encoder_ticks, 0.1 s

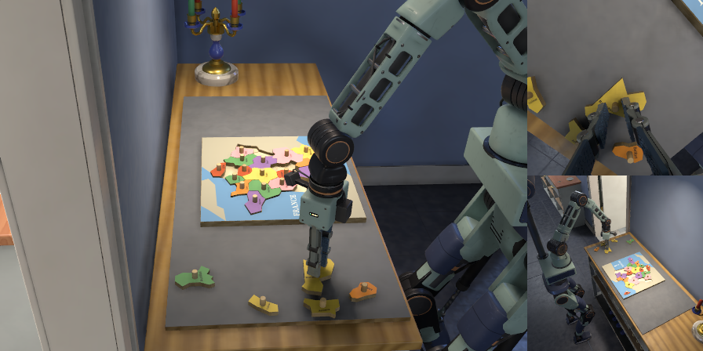R joints -25 41 -7 107 8 33 45, 481 158 853, 0 0 -100, -54 -84 0, 24. Torso joints 385. Base. Camera 681 1034 1650, -8 -83 -55, -100 8 3
1764,2515,1967,3261,2144,2422,2562,24,385,0,0,2048

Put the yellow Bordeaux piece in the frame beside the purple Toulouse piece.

1763,2524,1969,3262,2146,2413,2562,0,385,0,0,2048
